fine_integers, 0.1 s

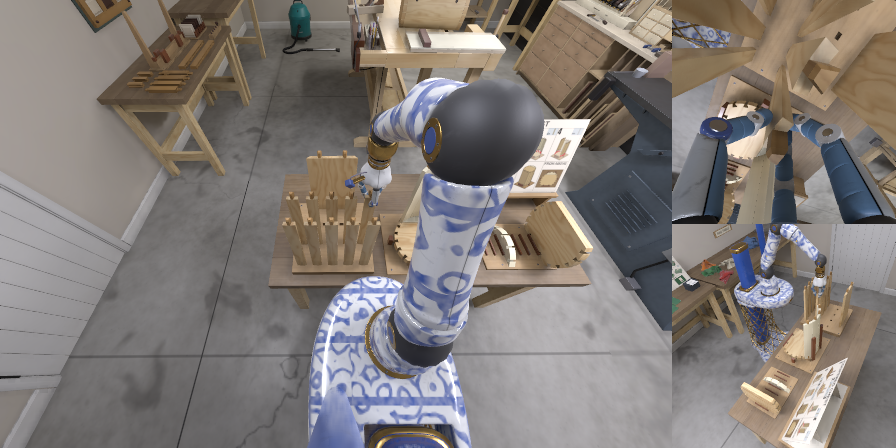R 465 39 291, 0 1 -100, 100 1 0, 9, tips 0 -22 147, 7 4 148, -6 4 148. Base. Head 0 58. Camera 9 151 861, 53 0 -85, 0 -100 0
46547,3864,29074,-22122,-22233,-63,908,0,-2241,14711,702,395,14797,-603,384,14790,0,0,0,12,10125

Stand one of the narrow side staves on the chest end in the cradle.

46555,3872,29450,-22122,-22233,-63,493,0,-441,13911,-1198,-705,13297,1497,-916,13190,1,10,0,17,10126
